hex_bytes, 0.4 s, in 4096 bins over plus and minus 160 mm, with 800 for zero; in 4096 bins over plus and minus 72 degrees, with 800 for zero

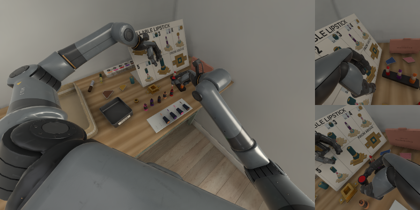R 93 376 433, -78 59 22, 40 20 89, 7, tips 18 30 123, 25 62 125, 6 45 64, -14 43 57. L -2 336 551, 42 90 -12, -36 5 -93, 33, tips 17 -22 123, 26 -72 124, 6 -71 124, -13 -40 67. Base. Head 22 54. Camera 491, 0 81 59, 100 0 0

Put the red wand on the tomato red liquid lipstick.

7B27F18177F480380BFFF800800800800800800800800800800800800800800800800800800A74800800800800800800800800800800800800800800800800800
